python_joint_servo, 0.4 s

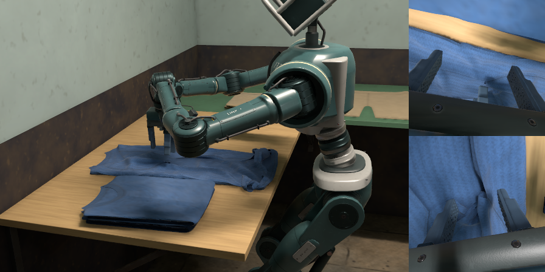R joints 71 15 -74 82 75 -86 61, 495 12 868, 1 22 -97, -4 97 22, 54. L joints 73 39 -66 105 82 -101 -25, 452 144 938, 1 -10 -100, 100 5 1, 89. Torso joints 358. Base. Camera -69 1571 1489, 26 -91 -33, -96 -26 -3
right.servo_j([1.233, 0.263, -1.289, 1.428, 1.311, -1.498, 1.058])
right.gripper.move(0.054)
left.servo_j([1.269, 0.679, -1.148, 1.826, 1.434, -1.757, -0.442])
left.gripper.move(0.089)
torso.move(0.358)
base.move(0.000, 0.000, 0.000)

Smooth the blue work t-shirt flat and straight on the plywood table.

right.servo_j([1.311, 0.226, -1.304, 1.391, 1.320, -1.617, 1.075])
right.gripper.move(0.077)
